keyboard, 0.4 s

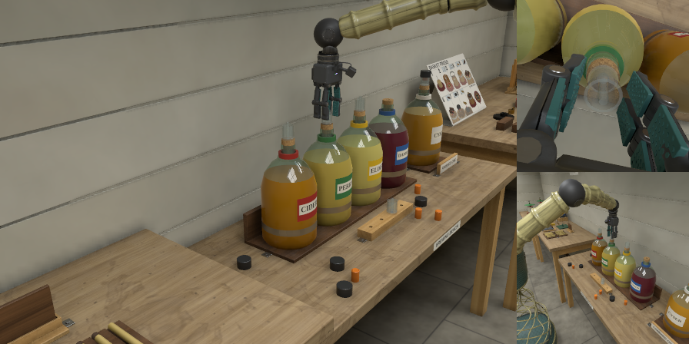R 195 405 1538, -1 100 0, -67 -1 -74, 44. Base. Camera 770, -1 36 93, 100 3 0

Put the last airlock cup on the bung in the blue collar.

> d6 r33 s1
